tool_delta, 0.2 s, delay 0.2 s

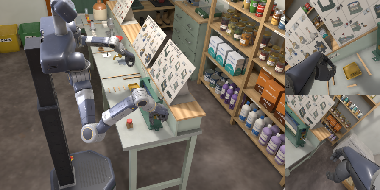R 97 921 985, 0 100 0, 85 0 53, 40, tips 15 20 124, 23 74 125, 6 75 125, -10 40 66, -21 39 59. L -74 1030 1706, 0 100 0, -88 0 -47, 0, tips 15 -45 123, 15 -69 125, 6 -45 62, -10 -42 56, -22 -42 51. Base. Camera 1243, 1 61 79, 100 -2 0

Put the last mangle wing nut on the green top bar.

R500500500t500500500i500501500r500500500l499500500 L611512470500500511500t502489496i502511498m500500500r500501501l500500500 B500500500
